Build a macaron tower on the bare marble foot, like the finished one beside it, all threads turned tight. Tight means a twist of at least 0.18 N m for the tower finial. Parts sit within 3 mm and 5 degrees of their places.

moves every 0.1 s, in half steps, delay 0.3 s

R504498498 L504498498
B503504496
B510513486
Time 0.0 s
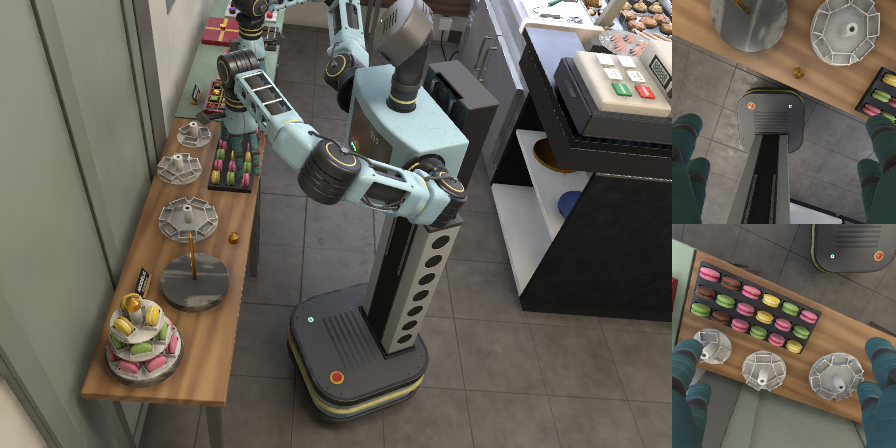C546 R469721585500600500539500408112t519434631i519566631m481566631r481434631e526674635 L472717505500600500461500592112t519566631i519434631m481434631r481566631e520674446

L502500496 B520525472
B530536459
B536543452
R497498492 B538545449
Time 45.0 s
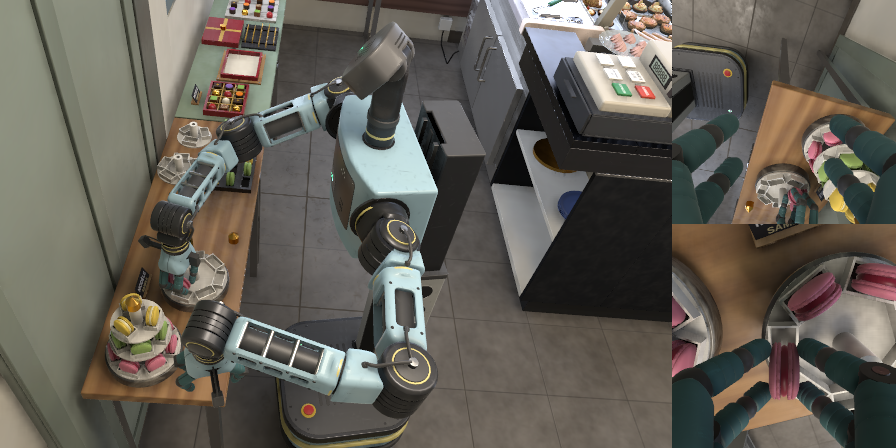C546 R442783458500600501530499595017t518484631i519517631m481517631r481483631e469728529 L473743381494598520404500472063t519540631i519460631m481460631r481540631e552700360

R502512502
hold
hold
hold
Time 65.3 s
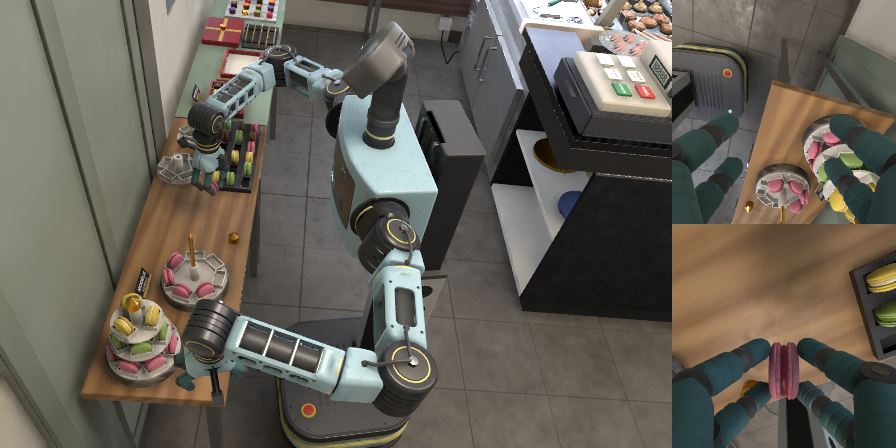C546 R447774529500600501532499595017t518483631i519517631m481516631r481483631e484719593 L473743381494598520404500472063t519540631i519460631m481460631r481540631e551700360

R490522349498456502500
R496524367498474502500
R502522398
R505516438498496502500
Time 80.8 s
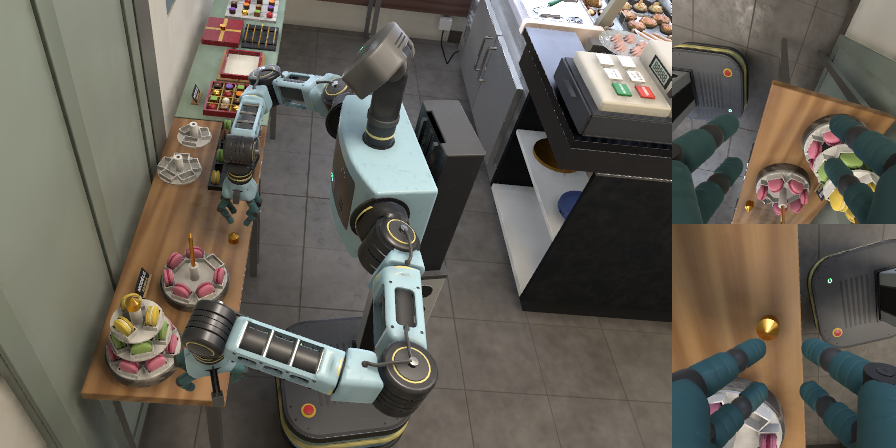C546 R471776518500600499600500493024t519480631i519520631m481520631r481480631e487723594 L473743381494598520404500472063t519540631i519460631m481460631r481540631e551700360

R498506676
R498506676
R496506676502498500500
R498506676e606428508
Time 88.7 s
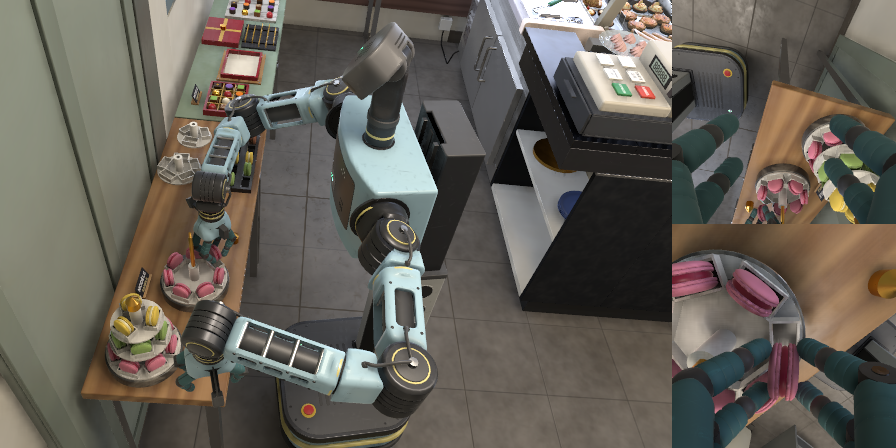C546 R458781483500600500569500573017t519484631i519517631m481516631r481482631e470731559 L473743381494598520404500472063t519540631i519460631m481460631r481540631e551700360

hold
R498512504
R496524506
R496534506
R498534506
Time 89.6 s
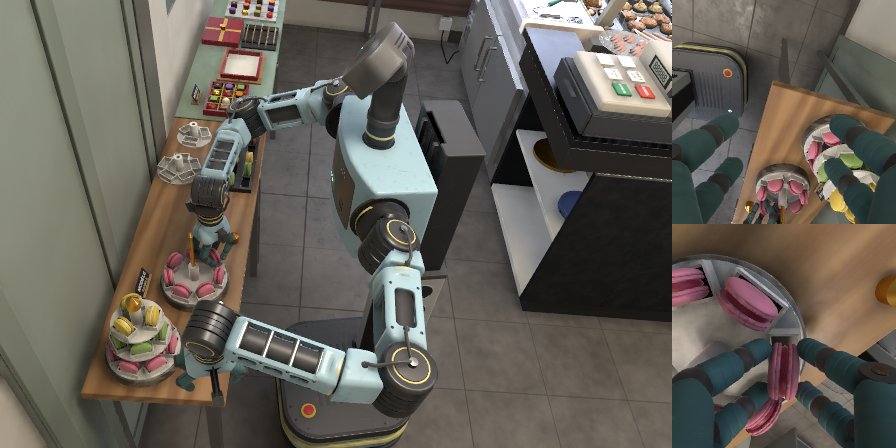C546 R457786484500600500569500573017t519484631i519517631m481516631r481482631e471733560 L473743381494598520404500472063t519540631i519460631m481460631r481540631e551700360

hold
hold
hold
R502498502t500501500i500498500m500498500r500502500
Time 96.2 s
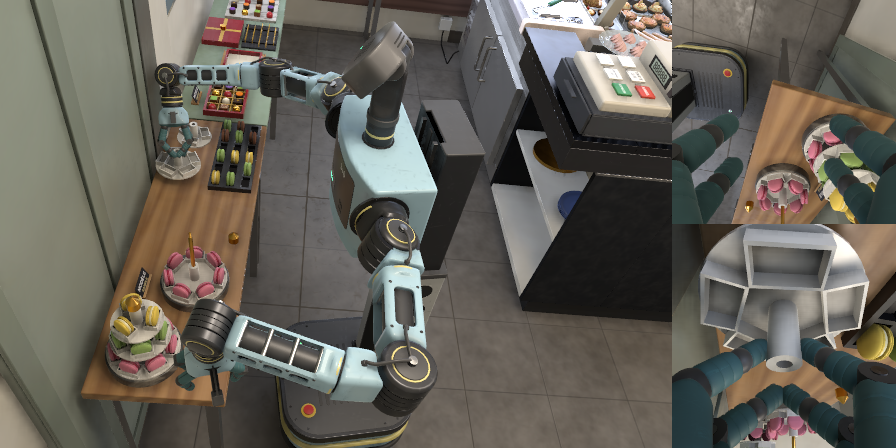C546 R418778570512585448598500522017t519484631i519516631m481505627r481493627e489721596 L473743381494598520404500472063t519540631i519460631m481460631r481540631e551700360

R542410351498518500500t500513495i500479491
R542412351498520500500e490484497
R544412351496520500500m500492496r500508496e479486488
R544414351496520500500i500480492
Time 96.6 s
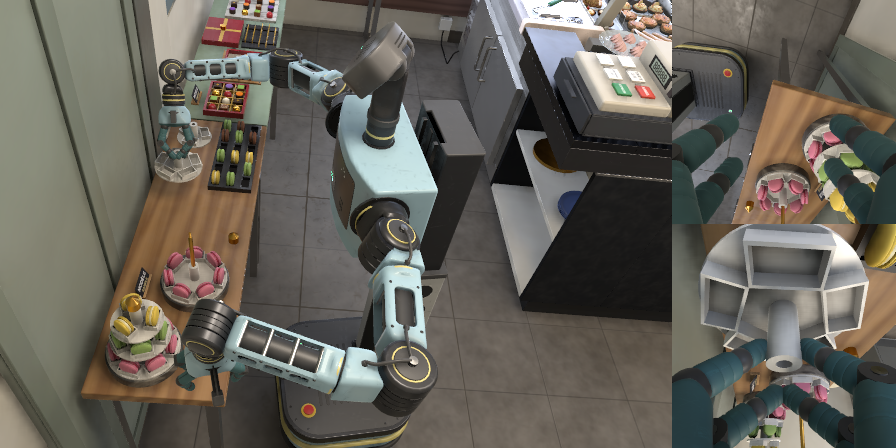C546 R424763549507585448599500514017t519484631i519516631m481505628r481493628e493718601 L473743381494598520404500472063t519540631i519460631m481460631r481540631e551700360

R544416349496520500500
R544420347498520500500t500512496
R544424343498520500500
R547434341498520500500
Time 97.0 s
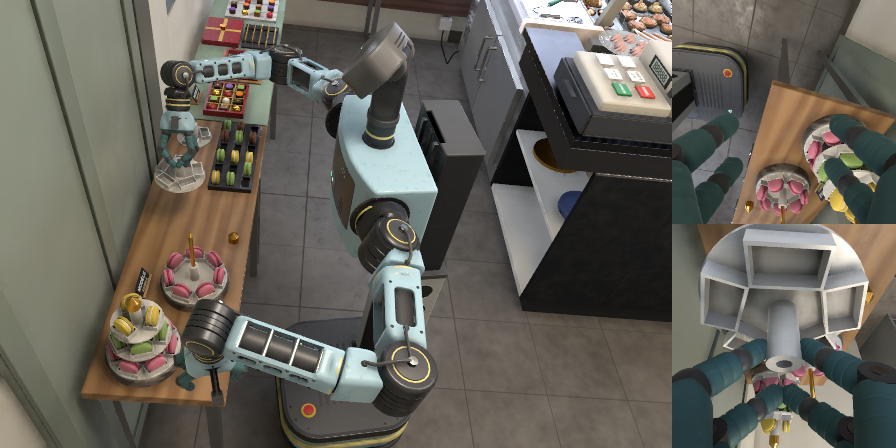C546 R430749525501585448600500503017t519484631i519517631m481505628r481493628e489716598 L473743381494598520404500472063t519540631i519460631m481460631r481540631e551700360

R549446339498518500500
R549460339498516500500
R548476349498512500500i500481492m500493497r500507497
R543490365498508500500t500512496m500494497
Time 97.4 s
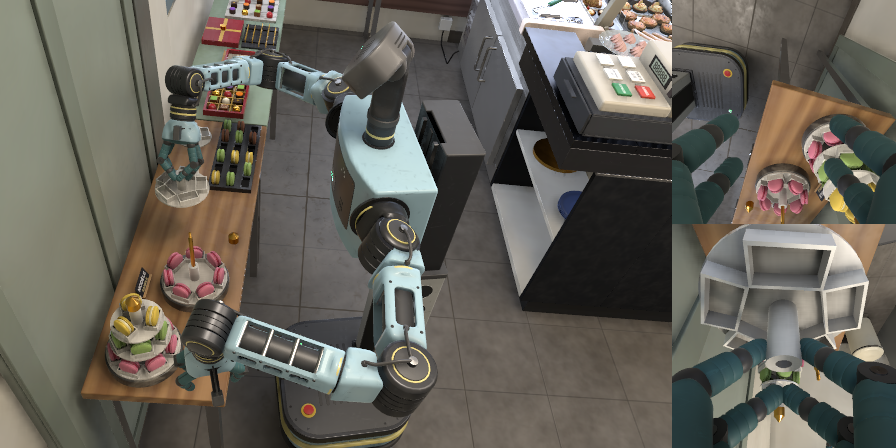C546 R437738499495585448600500491017t519483631i519516631m481505628r481493628e478716587 L473743381494598520404500472063t519540631i519460631m481460631r481540631e551700360

R534506400i500482492
R523516438498502500500r500506497
R512516471i500482493
hold
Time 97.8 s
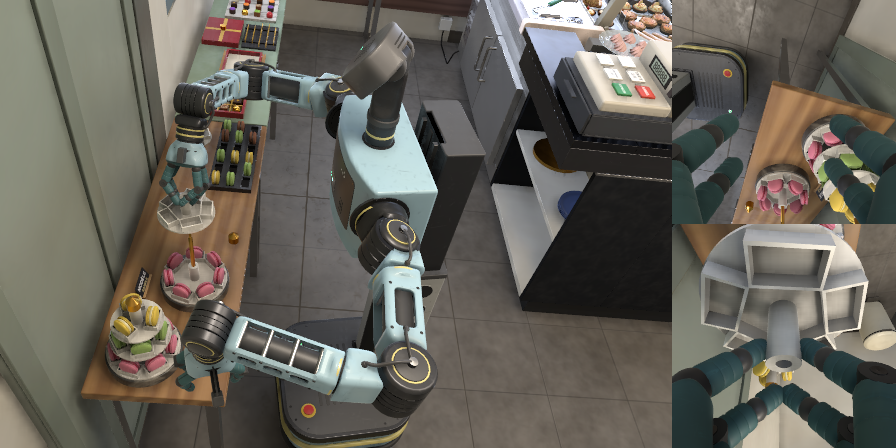C546 R444734475492585448599500485017t519483631i519516631m481505628r481493628e469715571 L473743381494598520404500472063t519540631i519460631m481460631r481540631e551700360

hold
hold
hold
Rt500511497i500483493m500495498r500505498
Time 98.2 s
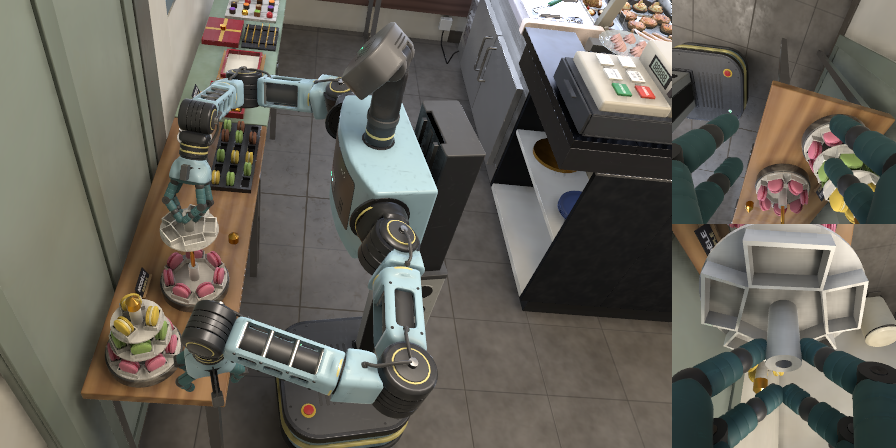C546 R446736469492585448599500484017t519483631i519516631m481505628r481493628e468716568 L473743381494598520404500472063t519540631i519460631m481460631r481540631e552700360

hold
R502498506t500510496
Rt500510496i500484494m500496498r500504498
Rt500509497i500485495m500497499r500503499
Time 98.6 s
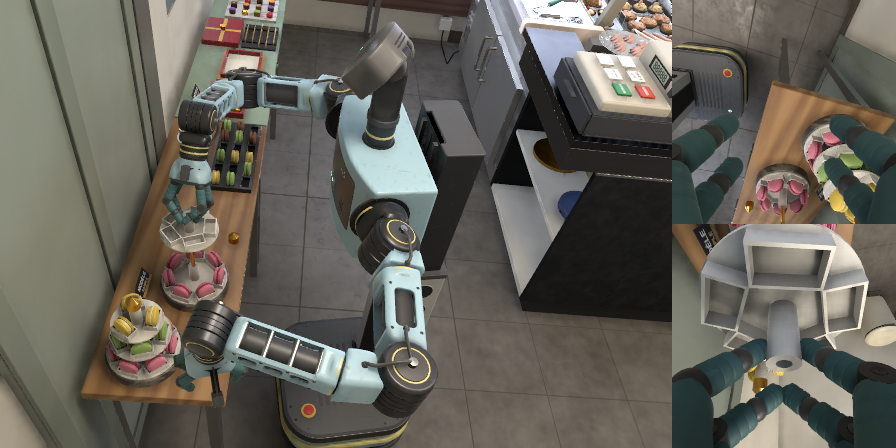C546 R446736469492585448599500484017t519483631i519517631m481505628r481493628e468716568 L473743381494598520404500472063t519540631i519460631m481460631r481540631e552700360

Ri500486495m500498499
Ri500485494m500497498
hold
hold
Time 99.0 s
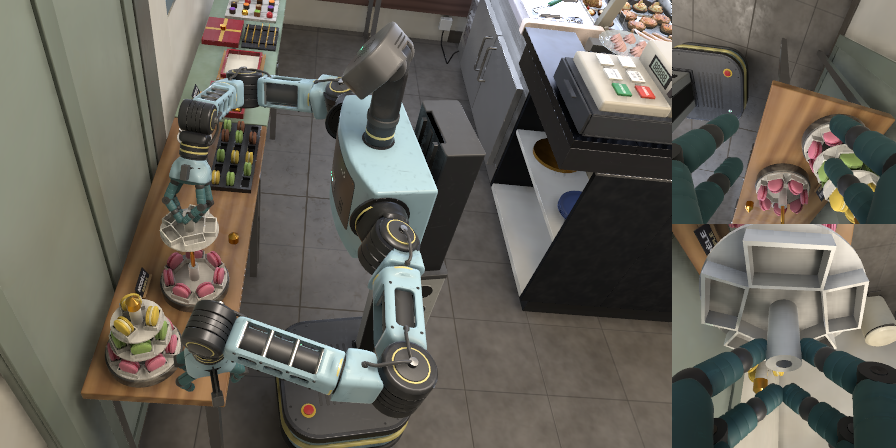C546 R446736469492585448599500484017t519483631i519517632m481505628r481492628e468716568 L473743381494598520404500472063t519540631i519460631m481460631r481540631e552700360

R502502502500506500500i500486495m500498499r500502499
R500504504500518500500
R498508504500524500500t500509497r500503499
R498512504
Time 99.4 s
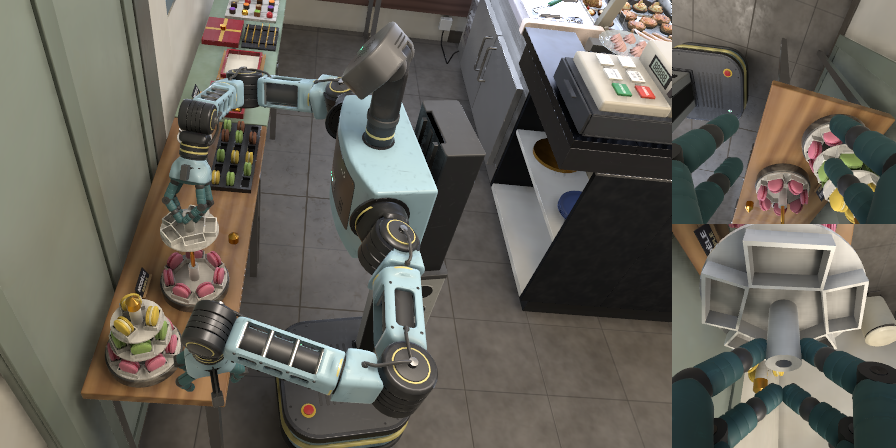C546 R446736469492585448599500484017t519483631i519517631m481505628r481492628e468716568 L473743381494598520404500472063t519540631i519460631m481460631r481540631e552700360

R500514502
R502514502
R502514502
R502514502
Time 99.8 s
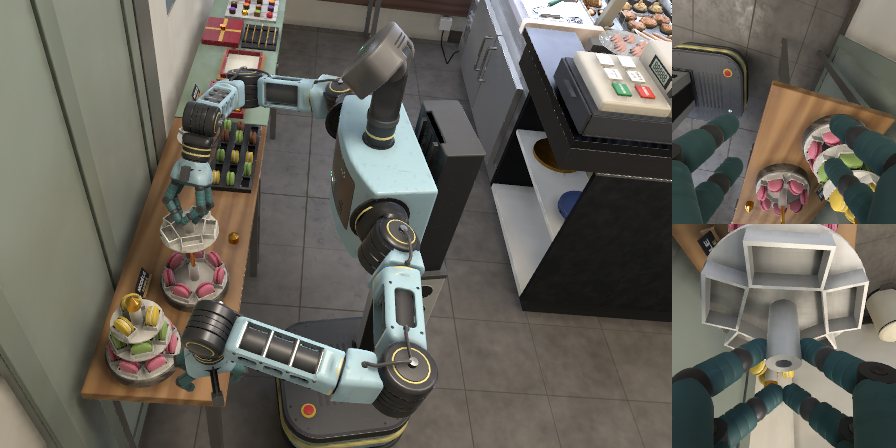C546 R446738470486585449597500474017t519483631i519517631m481506628r481492628e468717569 L473743381494598520404500472063t519540631i519460631m481460631r481540631e552700360

R502514502500500500500
R502514504
R502514504
R502514504
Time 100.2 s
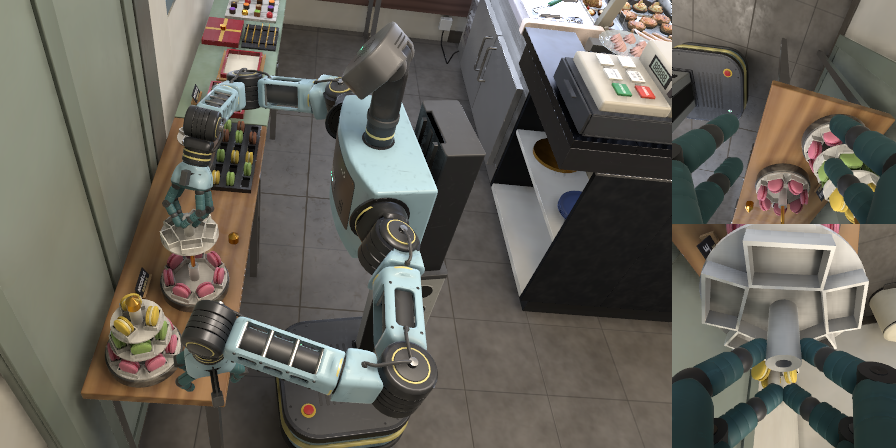C546 R445741470486585449596500473017t519483631i519517631m481506628r481492628e469718569 L473743381494598520404500472063t519540631i519460631m481460631r481540631e552700360

R502512502
hold
hold
hold
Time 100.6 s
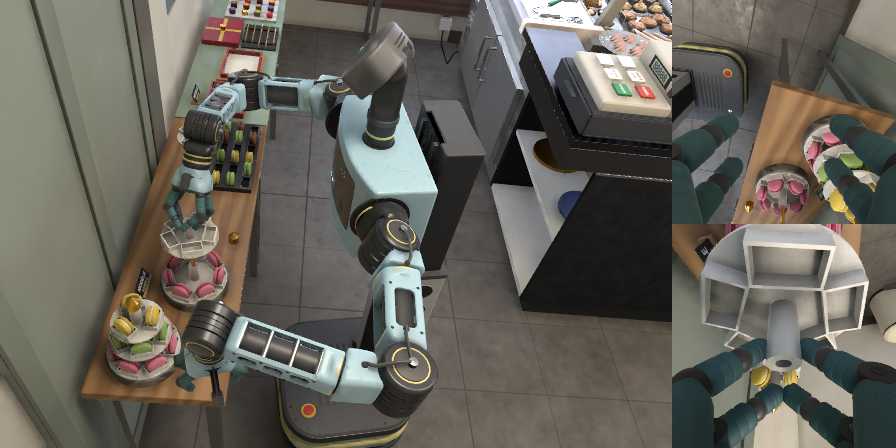C546 R445743470486585449596500473017t519483631i519517631m481506628r481492628e469719569 L473743381494598520404500472063t519540631i519460631m481460631r481540631e552700360

hold
R502516502
R502536502
R504566502
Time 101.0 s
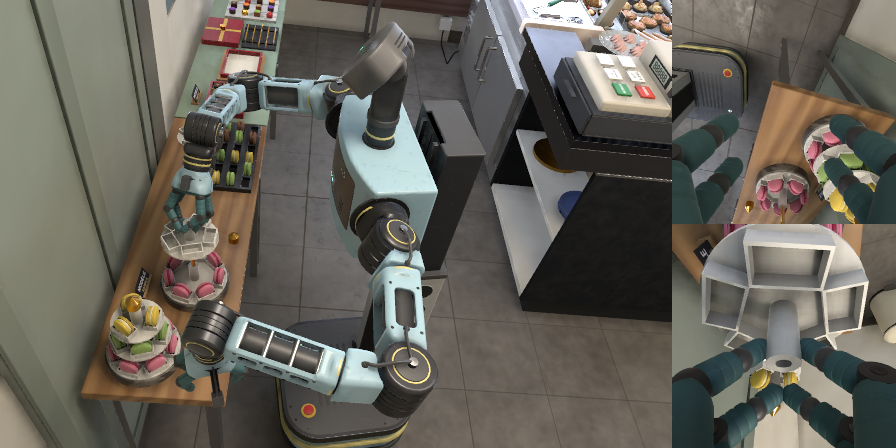C546 R445744470486585449596500473017t519483631i519517631m481506628r481492628e469719569 L473743381494598520404500472063t519540631i519460631m481460631r481540631e552700360

R504586504
R504596504502502500500e514532505
R502596504
R502580502
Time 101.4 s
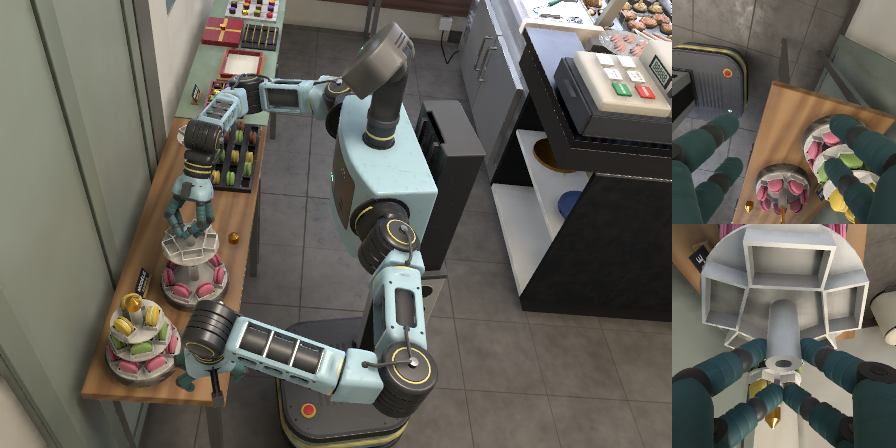C546 R446752469486585449596500473017t519483631i519517631m481506628r481492628e471723570 L473743381494598520404500472063t519540631i519460631m481460631r481540631e552700360

R502560502
R502534504
hold
hold
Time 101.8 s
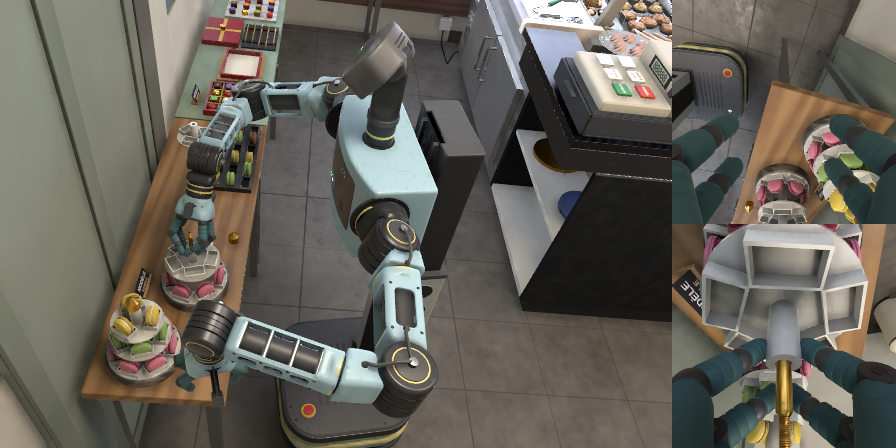C546 R445766470486585450596500473017t519483631i519517631m481506628r481492628e473728571 L473743381494598520404500472063t519540631i519460631m481460631r481540631e552700360

R502498502
hold
hold
hold
Rt500506498i500490496m500498499r500502499
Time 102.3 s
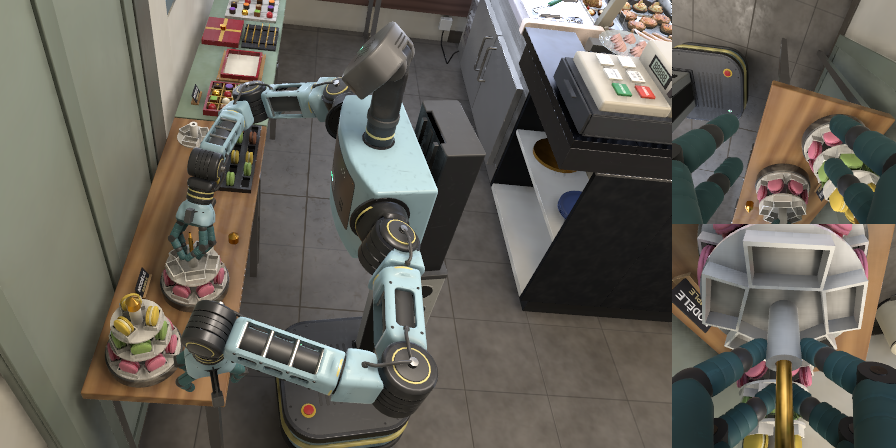C546 R446768470486585450596500472017t519483631i519517631m481506628r481492628e473729571 L473743381494598520404500472063t519540631i519460631m481460631r481540631e552700360

R502496502t500502500i500496499m500499500r500501500
Rt500499500i500501500m500501500r500499500
R502492504t500497500i500503500m500503500r500497500
R505478514t500495500i500505500m500505500r500495500
R510464529t500494499i500506499m500512501r500490501
R514454549t500497499i500503499m500512502r500489502
R519456570502498500500m500510502r500491502
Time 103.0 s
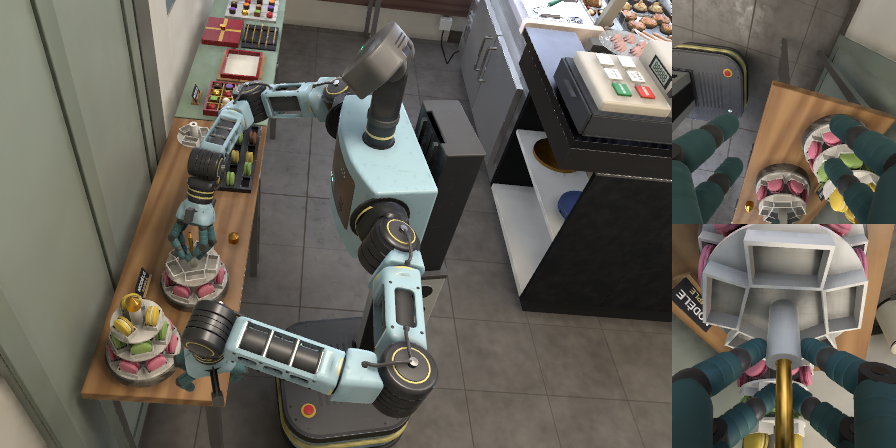C546 R446768470486585450596500472022t519481632i519519632m481508628r481491628e473728571 L473743381494598520404500472063t519540631i519460631m481460631r481540631e552700360

R522474600506496498500t500501500m500506502
R526496626512492497500m500504501r500497501
R525516646521488494500
R524530656529486492500
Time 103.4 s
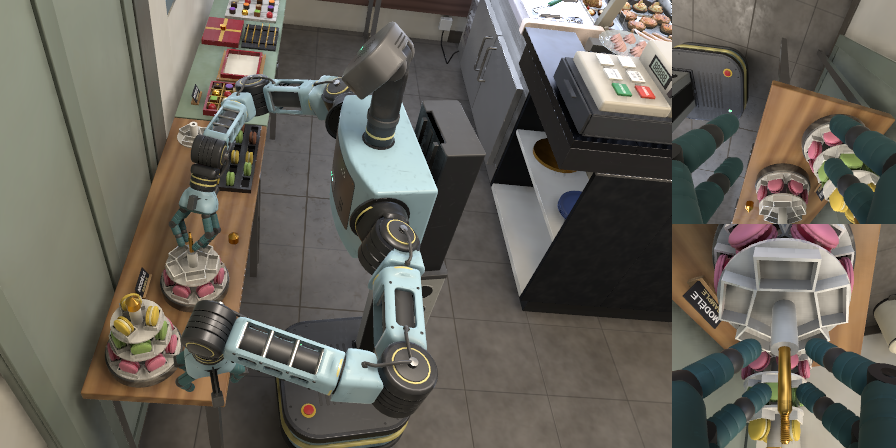C546 R448761478485585450596500473030t519477631i519523631m481519630r481480630e476724580 L473743381494598520404500472063t519540631i519460631m481460631r481540631e552700360

R522536660533484493500r500499500
R519538662535484491500
R517540662535482493500
R515540664537482493500
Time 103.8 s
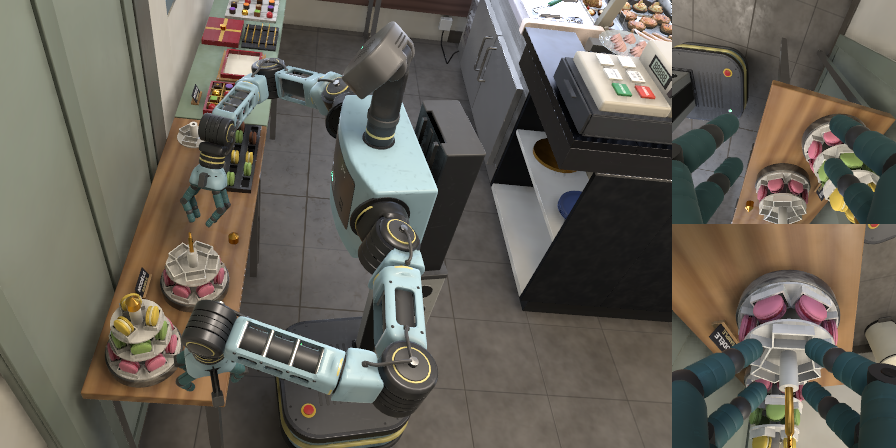C546 R451763500490591459598501478029t519477631i519523631m481522631r481479631e487719595 L473743381494598520404500472063t519540631i519460631m481460631r481540631e551700360

R515542664537482495500
R515542664537484495500
R513542664534484497500
R513542662532486497500
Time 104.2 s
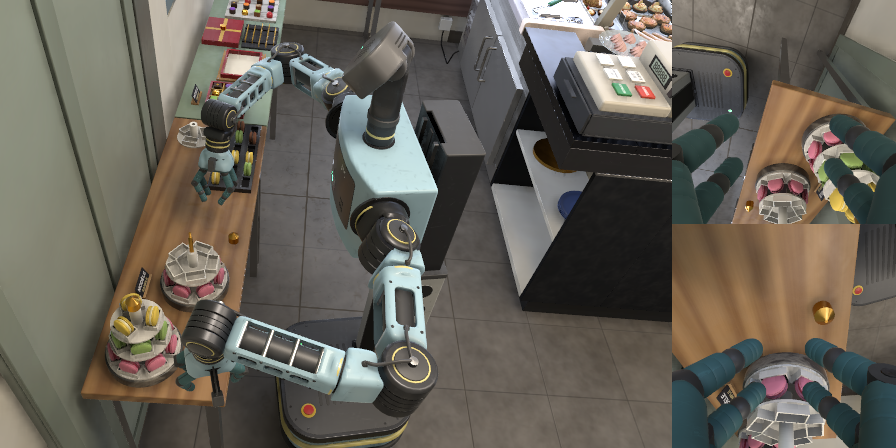C546 R454770527497597476599501488029t519477631i519523631m481522631r481478631e499713605 L473743381494598520404500472063t519540631i519460631m481460631r481540631e551700360

R512542647526488498500
R512544627518492499500
R509546591
R506546555
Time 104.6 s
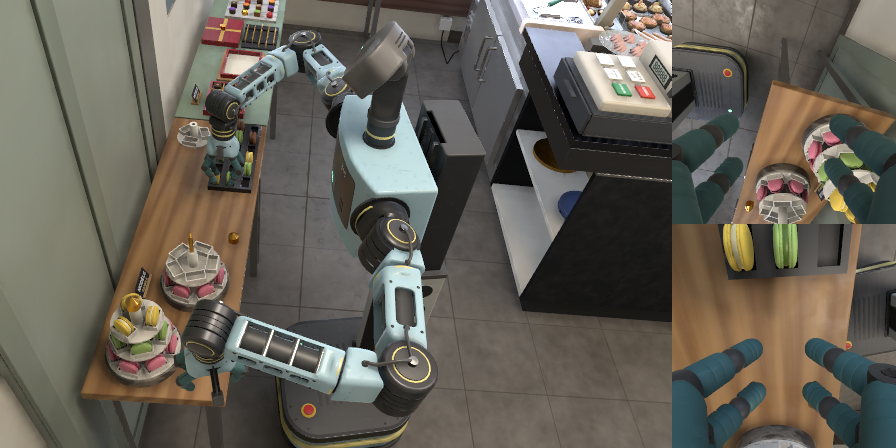C546 R455777553500600494600500497029t519477631i519523631m481522631r481478631e510707611 L473743381494598520404500472063t519540631i519460631m481460631r481540631e551700360

R504534526
R503518510502500500500
hold
hold
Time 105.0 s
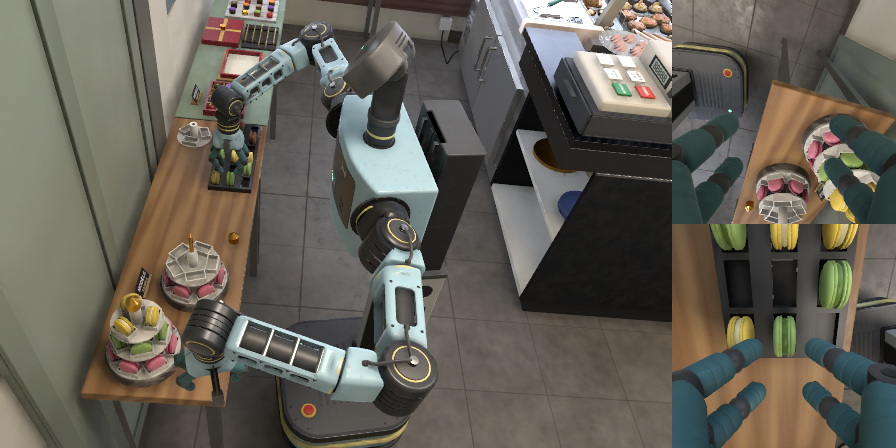C546 R456784567500600499600500499029t519477631i519523631m481522631r481478631e514705612 L473743381494598520404500472063t519540631i519460631m481460631r481540631e551700360

hold
hold
hold
hold
R500498498
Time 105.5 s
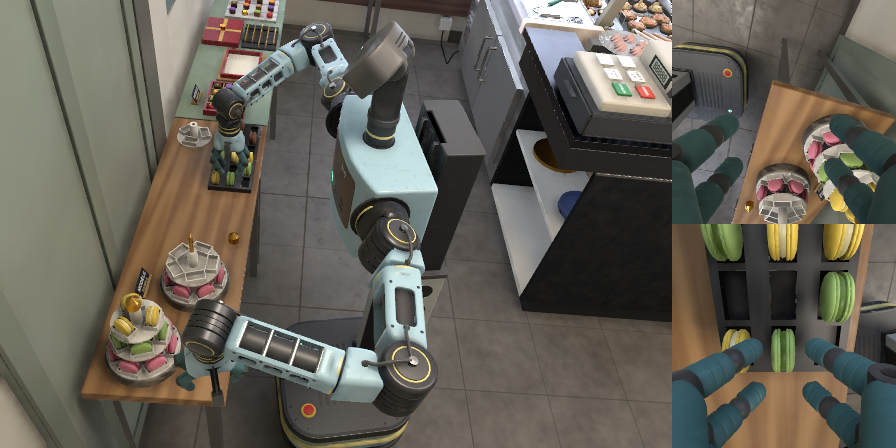C546 R457786568500600500600500499029t519477631i519523631m481522631r481478631e514705612 L473743381494598520404500472063t519540631i519460631m481460631r481540631e551700360

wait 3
R502522500
R502542500t500504499i500494499m500495499r500506499
R502554500t500502500i500498500m500498500r500502500
R502550500t500505499i500493498m500493498r500507498
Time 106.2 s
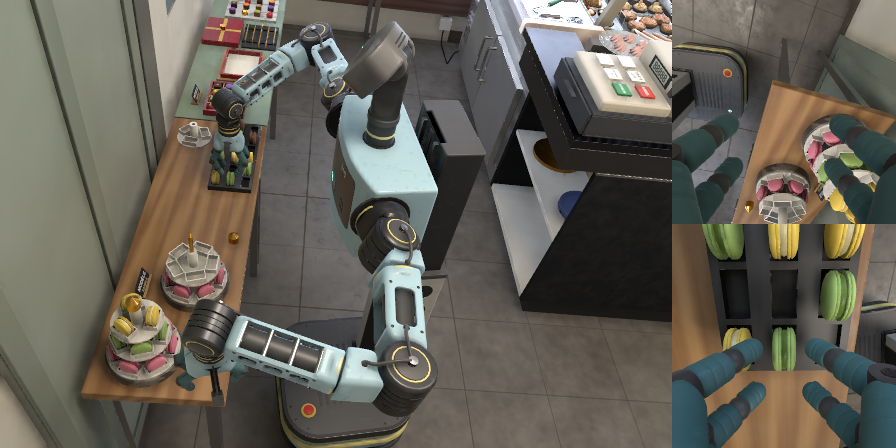C546 R456786568500600500600500499029t519477631i519523631m481522631r481478631e514705612 L473743381494598520404500472063t519540631i519460631m481460631r481540631e551700360

R502534500t500499501i500501501m500501501r500499501
Rt500500501i500501501m500501501
hold
hold
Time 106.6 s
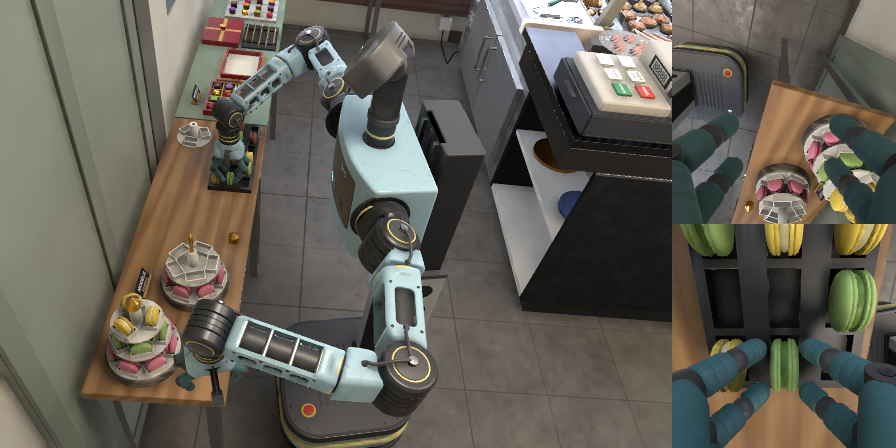C546 R456794568500600500600500499021t519481630i519518630m481518630r481483630e512708611 L473743381494598520404500472063t519540631i519460631m481460631r481540631e551700360

Rr500499500
hold
Rt500506500i500495500m500495500r500506500
R500496500r500505500
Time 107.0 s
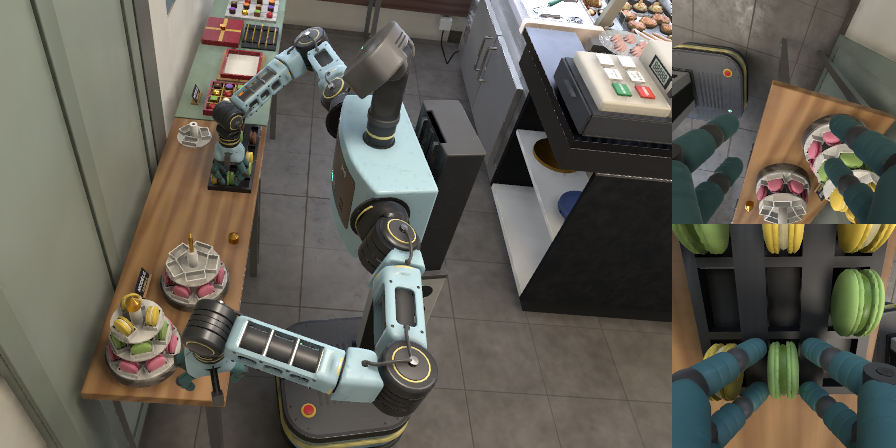C546 R457795567500600500600500499024t519480631i519520631m481520631r481480631e511708611 L473743381494598520404500472063t519540631i519460631m481460631r481540631e551700360

Rt500506500i500495500m500495500r500505500
Rt500502499i500498499m500499499r500502499
R502494500t500504498i500494498m500495498r500505498
R502492500
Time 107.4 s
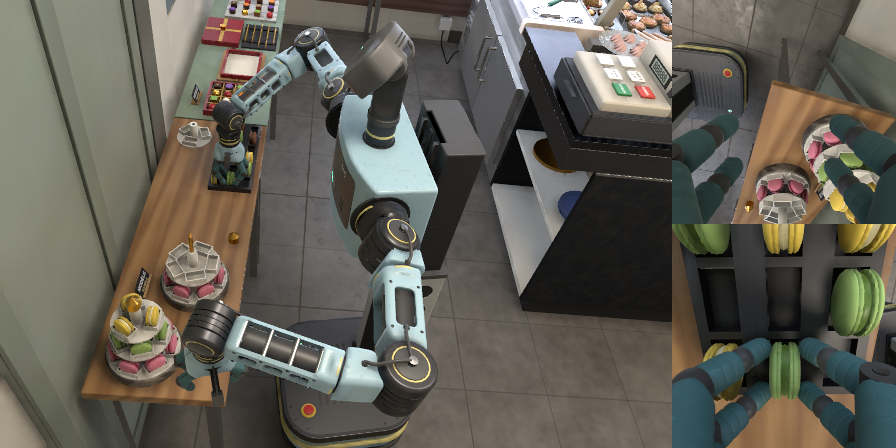C546 R456795567500600500600500499018t519484632i519518632m481517632r481483632e511708611 L473743381494598520404500472063t519540631i519460631m481460631r481540631e551700360

R502482500r500504499
R502468500
R499448490
R492432471
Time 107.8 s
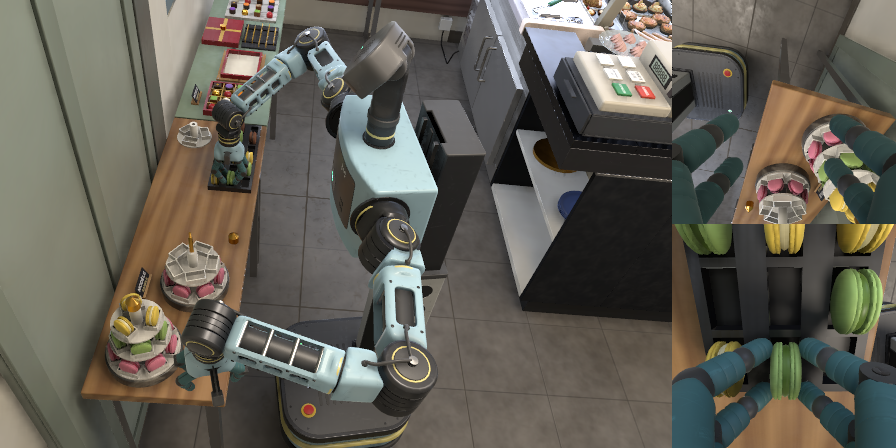C546 R456794567500600500600500499017t519485631i519518632m481517631r481484631e512708611 L473743381494598520404500472063t519540631i519460631m481460631r481540631e551700360

R483426440500496500500
R471428405500492498500e436530475
R460434374500484498500e405546456
R451442356500478500500e385552437
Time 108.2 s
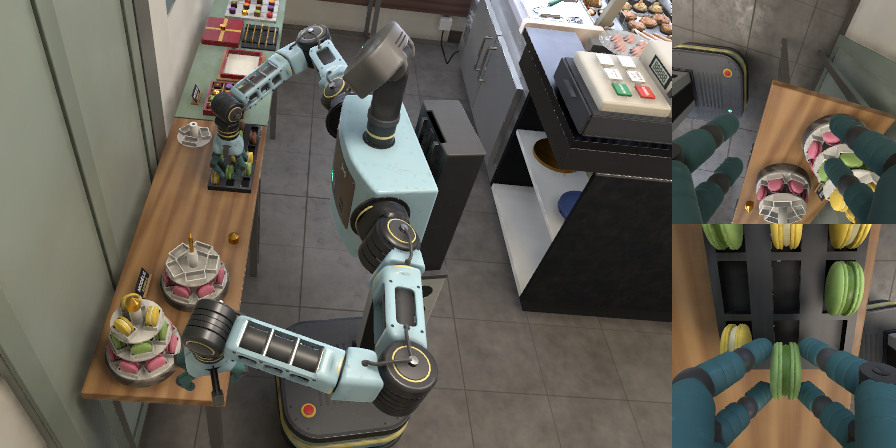C546 R455784564500600500600500500017t519485631i519518631m481517631r481484631e511707611 L473743381494598520404500472063t519540631i519460631m481460631r481540631e551700360

R448450349500472500500e376548418
R444456347500470500500e375540402
R442460345500468500500
R440464345500468502500
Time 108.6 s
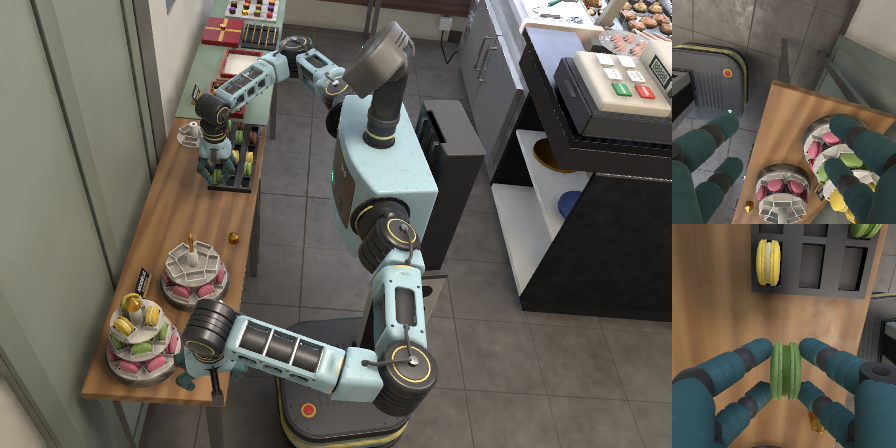C546 R448775542501600500599499510017t519485631i519518631m481517631r481484631e495715602 L473743381494598520404500472063t519540631i519460631m481460631r481540631e551700360

R438466345500468502500
R436470345498468502500
R438472343498468502500
R440476343498468502500
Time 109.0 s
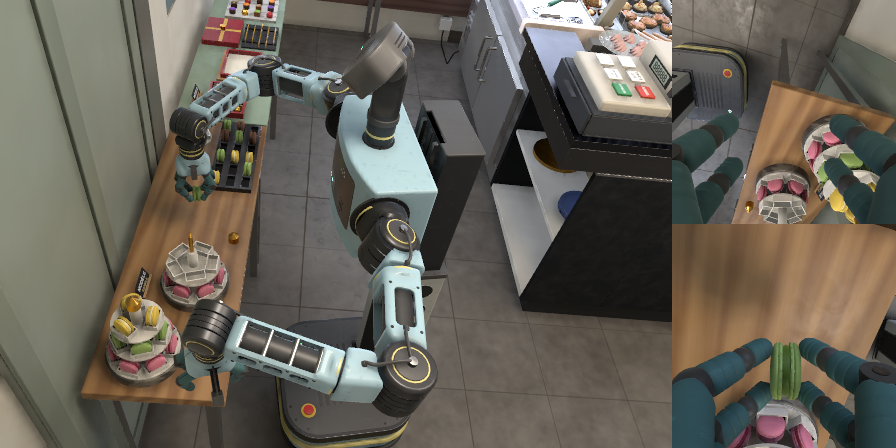C546 R438768517501600501596499528017t519485631i519518631m481517631r481484631e476719583 L473743381494598520404500472063t519540631i519460631m481460631r481540631e551700360

R446478341498470502500
R456484340498470502500
R476490346498474504500
R501498360498480504500
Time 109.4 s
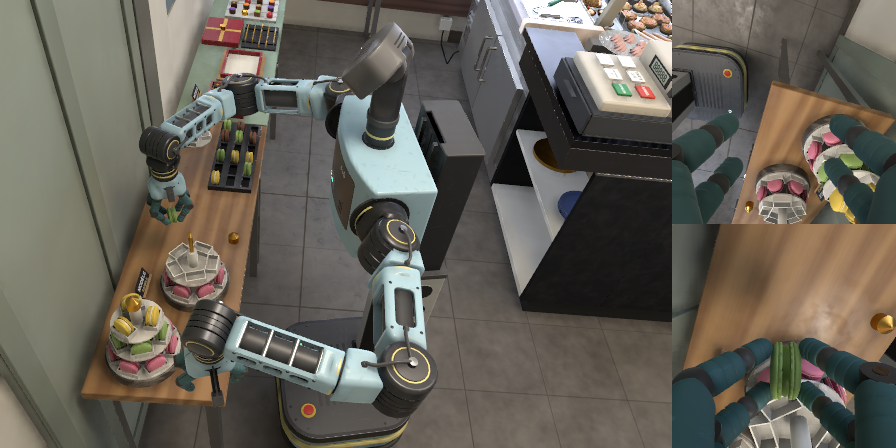C546 R428764491502600501590498544017t519485631i519518631m481517631r481484631e465717557 L473743381494598520404500472063t519540631i519460631m481460631r481540631e552700360

R527506392498488504500
R550514430
R560518471498496502500
R564520503
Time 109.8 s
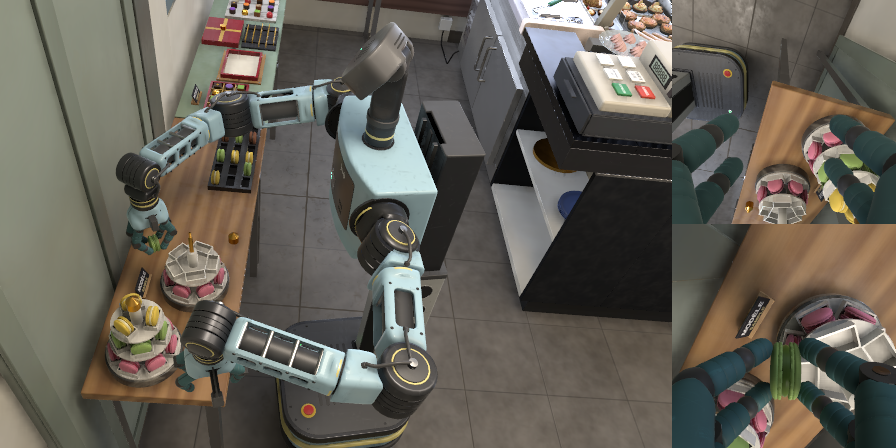C546 R426763468501600501583498555017t519485631i519518631m481517631r481484631e465714533 L473743381494598520404500472063t519540631i519460631m481460631r481540631e552700360

R553516518
R535510517
hold
hold
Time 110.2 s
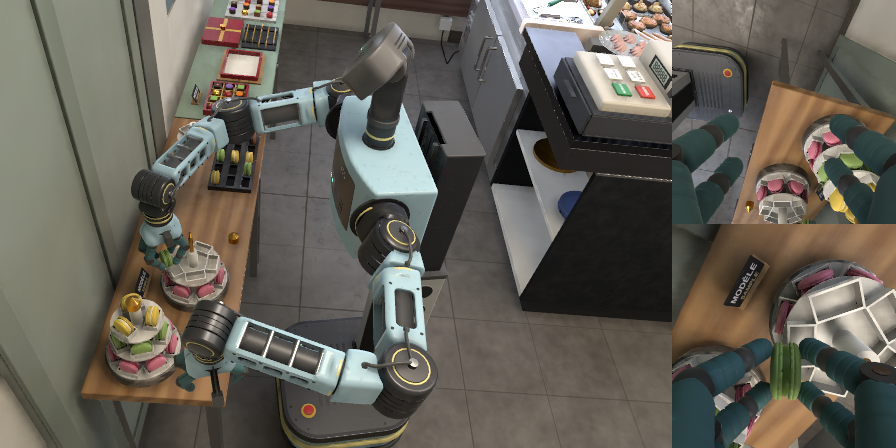C546 R435766465500600500582500557017t519485631i519518631m481517631r481484631e465717535 L473743381494598520404500472063t519540631i519460631m481460631r481540631e551700360

R502500504
hold
R500502504
R500512504
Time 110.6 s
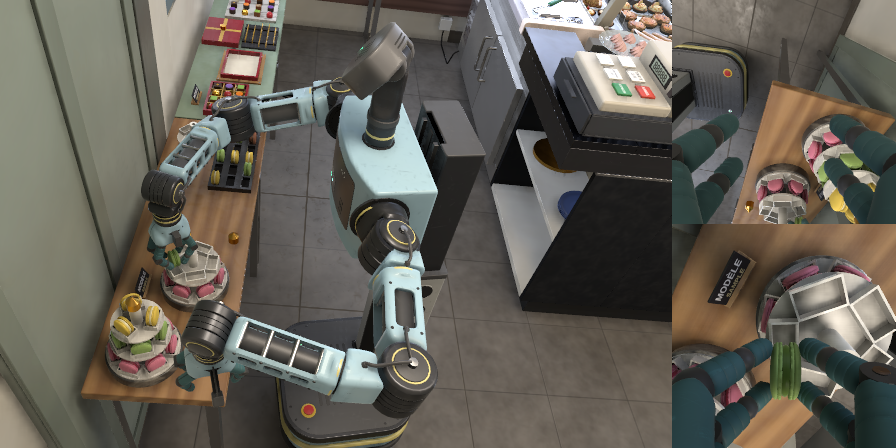C546 R437767465500600500582500557017t519485631i519518631m481517631r481484631e465718537 L473743381494598520404500472063t519540631i519460631m481460631r481540631e552700360

R498524504500498500500
R498532506
R500534506
R502528504
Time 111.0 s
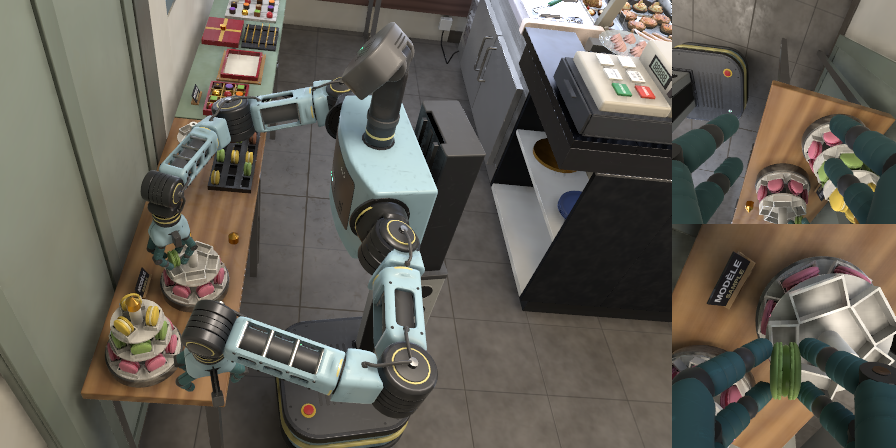C546 R437769466500600500582499557017t519485631i519518631m481517631r481484631e465718537 L473743381494598520404500472063t519540631i519460631m481460631r481540631e552700360

R502522502
R502512502
hold
hold
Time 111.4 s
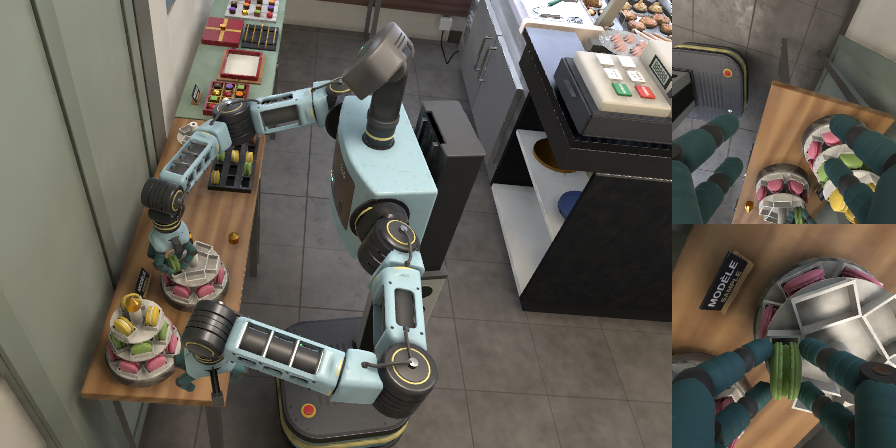C546 R437774466501600500582499557017t519485631i519518631m481517631r481484631e465720537 L473743381494598520404500472063t519540631i519460631m481460631r481540631e552700360

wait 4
R502498504
hold
hold
hold
Rt500502499i500495498m500497499r500503499
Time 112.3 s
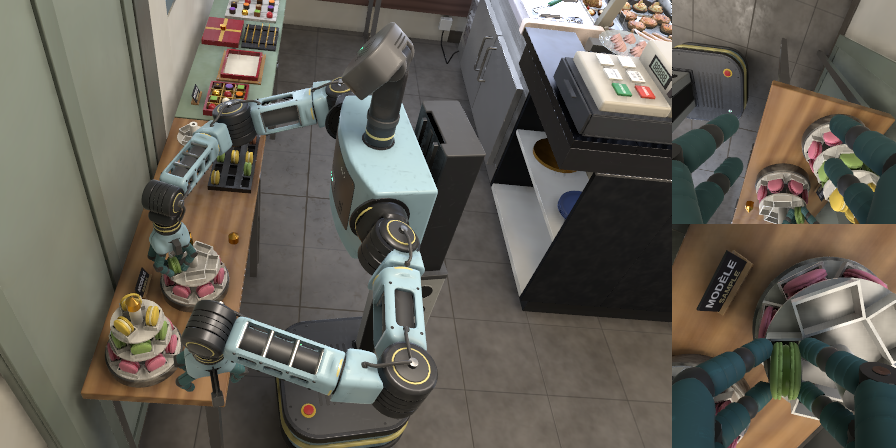C546 R437775466500600500582499557017t519485631i519518631m481517631r481484631e465721537 L473743381494598520404500472063t519540631i519460631m481460631r481540631e552700360

R502496502t500501500i500498500m500499500r500501500
Rt500499500i500501500m500501500r500499500
R502492502t500497500i500504500m500503500r500497500
R502478502t500497500i500504500m500504500r500496500
